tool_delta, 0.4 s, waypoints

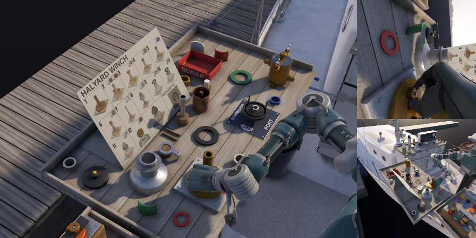R 80 1054 767, 6 81 58, -99 0 11, 11, tips 15 28 124, 15 63 126, 7 45 63, -10 43 56, -22 42 51. Base. Camera 1094, 1 71 71, 100 -1 0

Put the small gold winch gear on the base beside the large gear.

R500500500500500500553t500462500i499541498m499499510r500499506l500499504 B500500500
